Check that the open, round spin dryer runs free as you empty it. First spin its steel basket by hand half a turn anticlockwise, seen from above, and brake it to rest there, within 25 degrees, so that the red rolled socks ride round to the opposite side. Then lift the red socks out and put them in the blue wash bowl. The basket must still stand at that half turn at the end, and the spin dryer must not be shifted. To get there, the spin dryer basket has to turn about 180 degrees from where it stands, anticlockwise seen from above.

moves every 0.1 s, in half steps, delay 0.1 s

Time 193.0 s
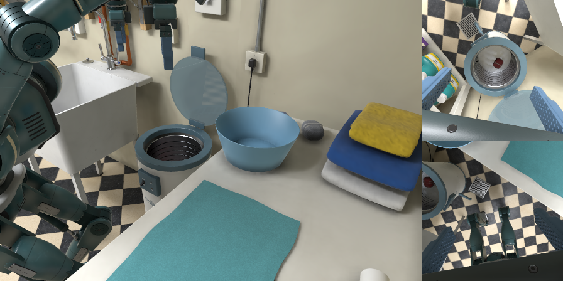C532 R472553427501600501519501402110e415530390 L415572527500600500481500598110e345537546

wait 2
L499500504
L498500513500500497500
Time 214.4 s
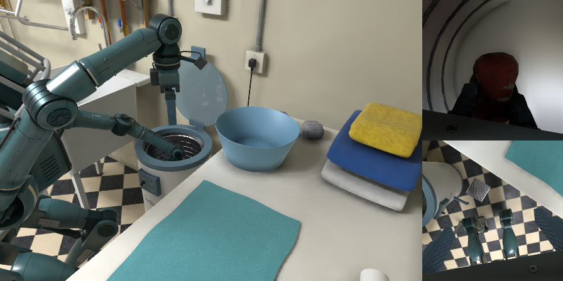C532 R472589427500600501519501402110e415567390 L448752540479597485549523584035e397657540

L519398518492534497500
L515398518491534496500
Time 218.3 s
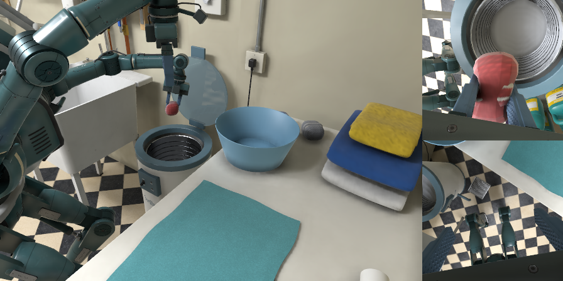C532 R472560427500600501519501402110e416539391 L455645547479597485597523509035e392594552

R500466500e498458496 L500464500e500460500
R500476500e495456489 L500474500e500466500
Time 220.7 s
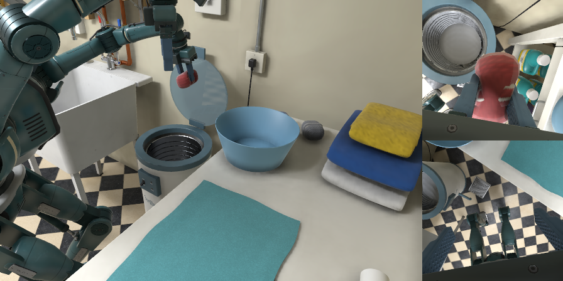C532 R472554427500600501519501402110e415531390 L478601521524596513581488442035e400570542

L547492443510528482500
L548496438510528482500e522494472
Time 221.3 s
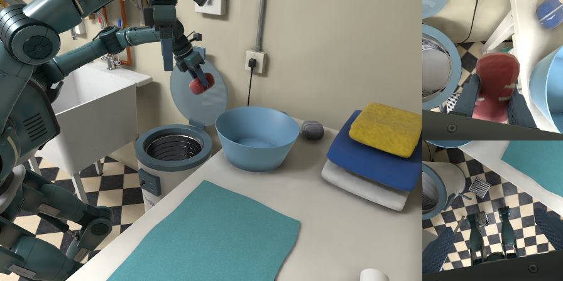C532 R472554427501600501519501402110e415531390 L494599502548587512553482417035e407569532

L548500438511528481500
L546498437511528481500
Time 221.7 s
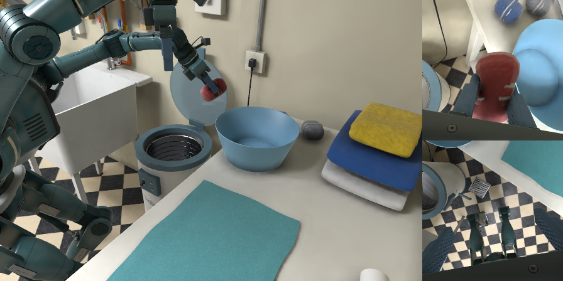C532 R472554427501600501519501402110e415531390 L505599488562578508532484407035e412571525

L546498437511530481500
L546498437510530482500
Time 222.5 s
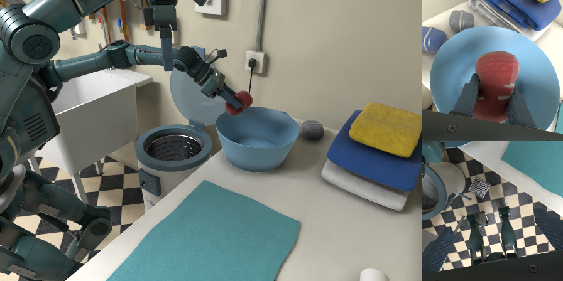C532 R472554427501600501519501402110e415531390 L525598460580559488487498401035e420576508

L511500484
L503500495500502497500
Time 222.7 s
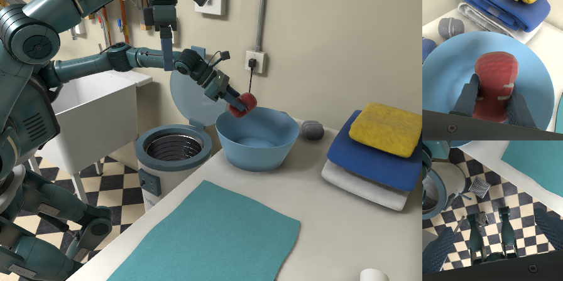C532 R472554427501600501519501402110e415531390 L527598458581557486483500402035e421577505

hold
hold
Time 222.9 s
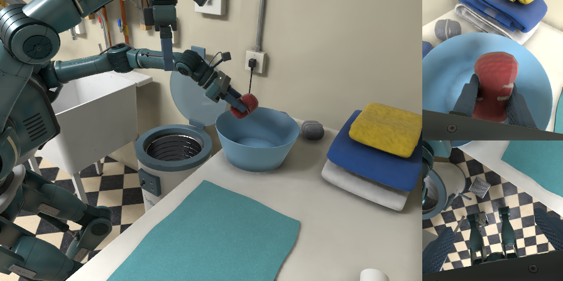C532 R472554427500600501519501402110e415531390 L527598457581557485482500402035e421577506

L504512501
L511526498
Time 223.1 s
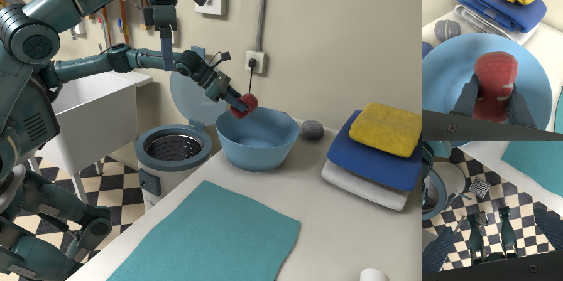C532 R472554427501600501519501402110e415531390 L527598457581557485482500402035e421578506

L519546497
L528562495500500503500
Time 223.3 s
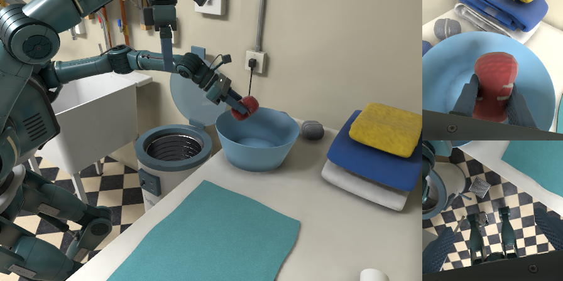C532 R472554427500600501519501402110e415531390 L529601457581557485482500402035e422580504

L532572496
L533572494
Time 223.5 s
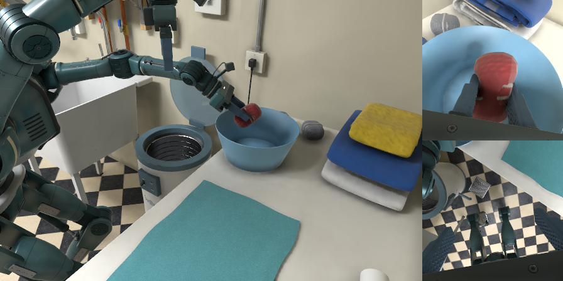C532 R472554427501600501519501402110e415531390 L532609457580558485482500402035e423585499

L533562494
L529546493
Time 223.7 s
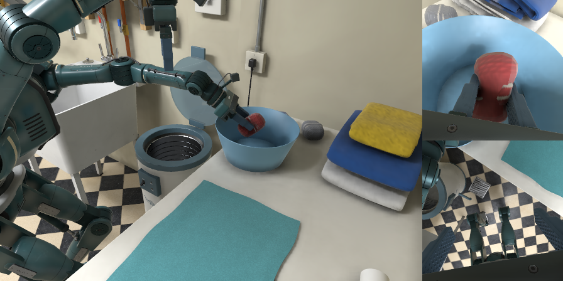C532 R472554427501600501519501402110e415531390 L536617456580558485482500402035e424589492

L521530495
L511520498
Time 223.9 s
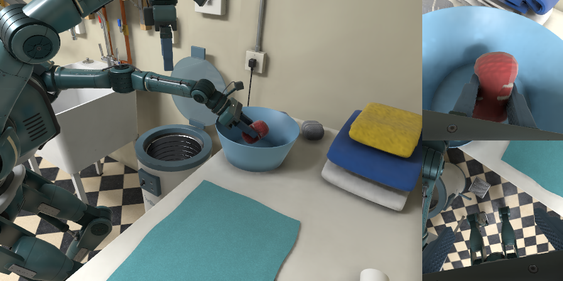C532 R472554427500600501519501402110e415531390 L539622456580558485482500402035e423592485

L506510499
hold
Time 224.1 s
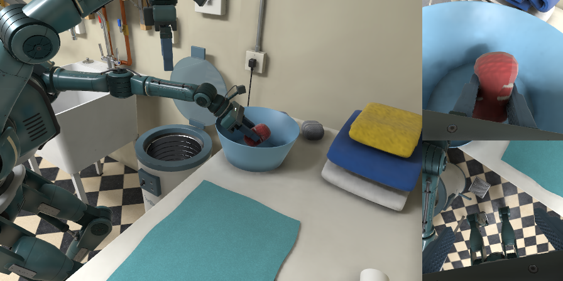C532 R472554427501600501519501402110e415531390 L540624455580558486482500402035e423592482

hold
hold
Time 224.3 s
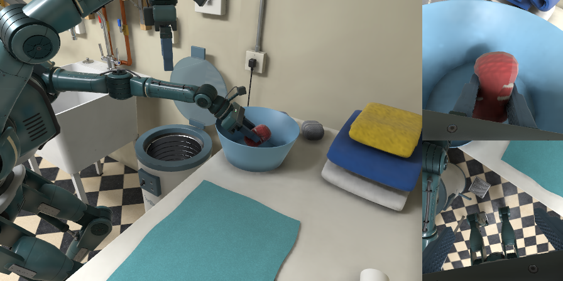C532 R472554427500600501519501402110e415531390 L540624455580558486482500402035e423592482

L500500503500500500530
hold
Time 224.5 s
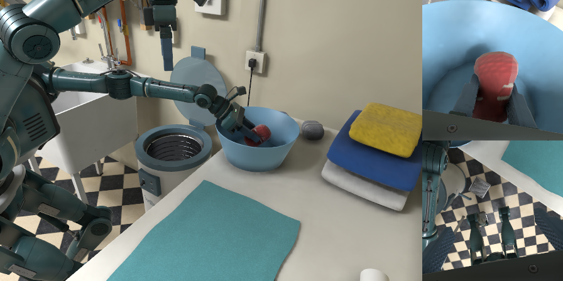C532 R472554427500600501519501402110e415531390 L540624455580558486482500402035e423592482

L500500500
hold
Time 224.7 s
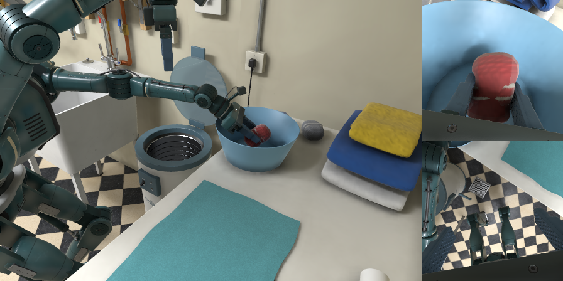C532 R472554427500600501519501402110e415531390 L540624456580558486482500402054e423592482

hold
hold
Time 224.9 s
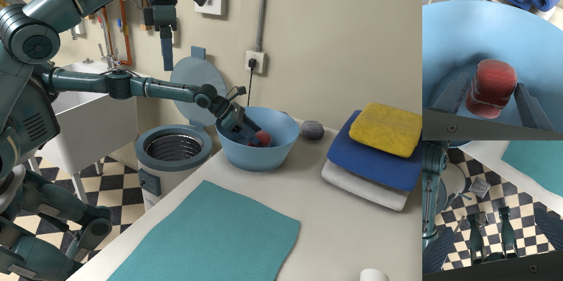C532 R472554427500600501519501402110e415531390 L540624455580558486482500402065e423592482

L498496499500500500520
L489486502
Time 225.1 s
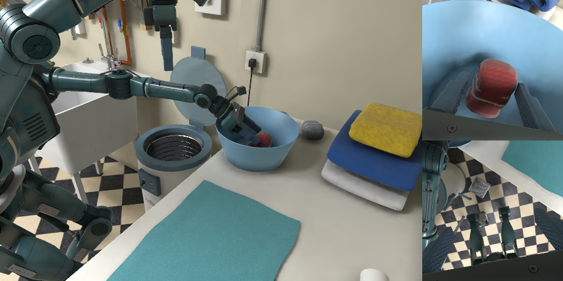C532 R472554427500600501519501402110e415531390 L540624455580558485482500402065e423592483

L478470507
L463450511e498458587
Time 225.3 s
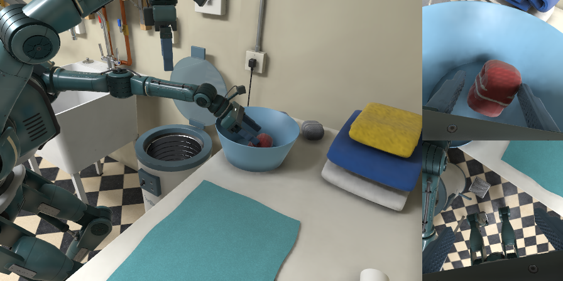C532 R472554427500600501519501402110e415531390 L538621456580558486482500402082e424591491

L450434509
L446424511500500500500
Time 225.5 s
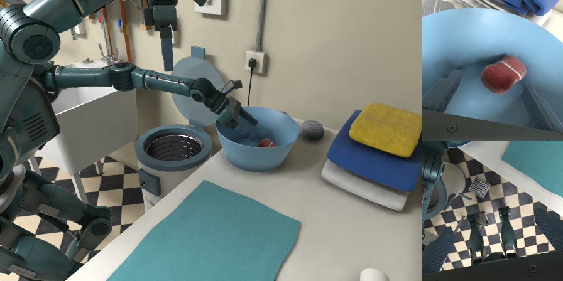C532 R472554427500600501519501402110e415531390 L534615457581557486482500402085e422584501

L449416511
L454420510
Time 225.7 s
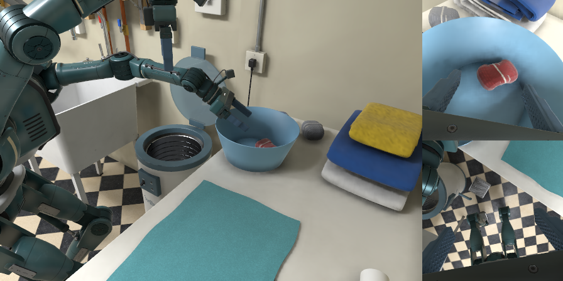C532 R472554427500600501519501402110e415531390 L528606458581557486483500402085e420579508

L461430507
L472448505
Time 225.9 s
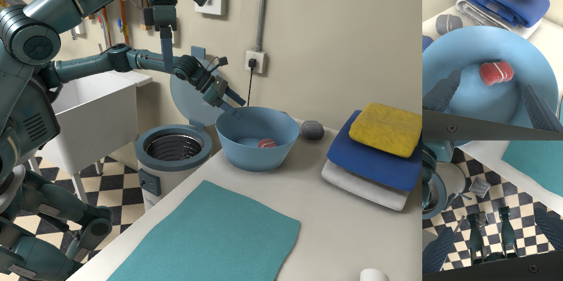C532 R472554427500600501519501402110e415531390 L523598459581557486482500402085e419575512

L483468503
L493486500
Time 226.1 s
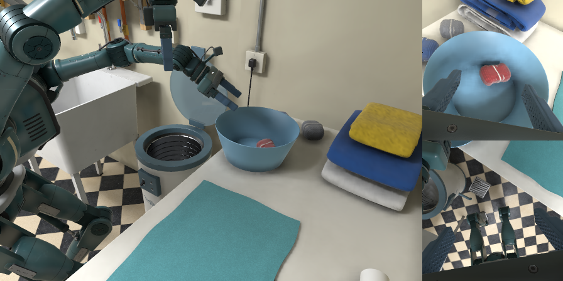C532 R472554427500600501519501402110e415531390 L520593459581557486482500402085e418573513

hold
hold
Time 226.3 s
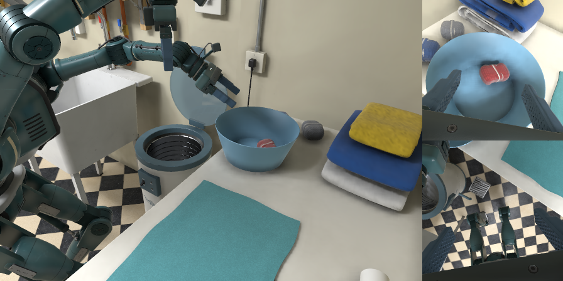C532 R472554427500600501519501402110e415531390 L519592459581557485482500402085e418573513

hold
L500500500
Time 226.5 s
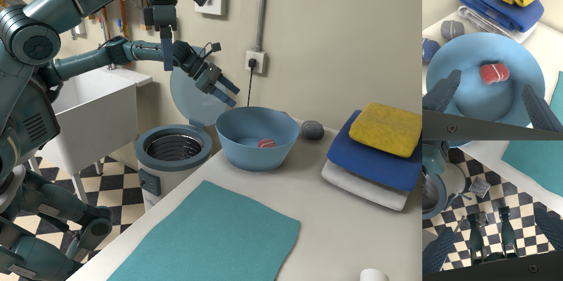C532 R472554427500600501519501402110e415531390 L519592459581557485482500402085e418573513

hold
hold
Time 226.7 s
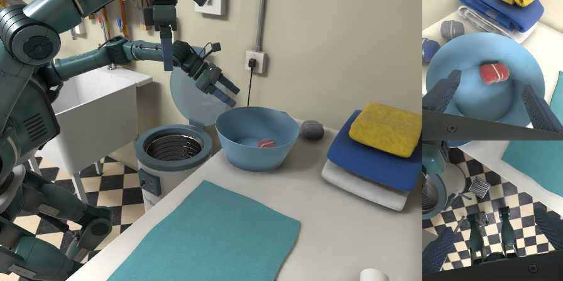C532 R472554427500600501519501402110e415531390 L519592459581557485482500402085e418573513

hold
hold
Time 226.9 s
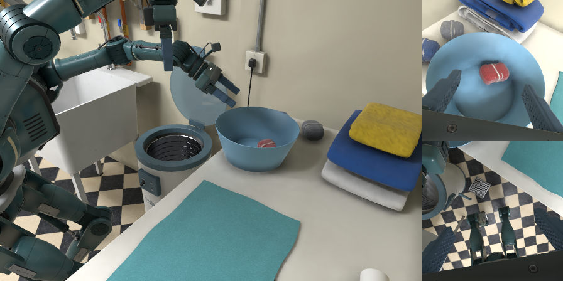C532 R472554427500600501519501402110e415531390 L519592459581557485482500402085e418573513

hold
hold
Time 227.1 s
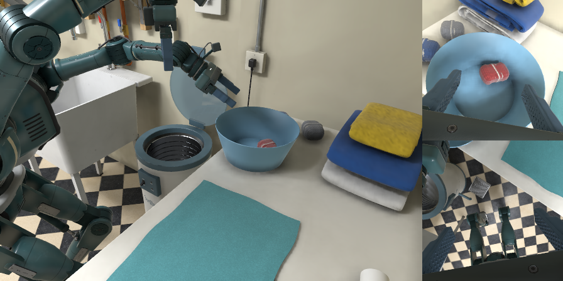C532 R472554427500600501519501402110e415531390 L519592459581557485482500402085e418573513

done
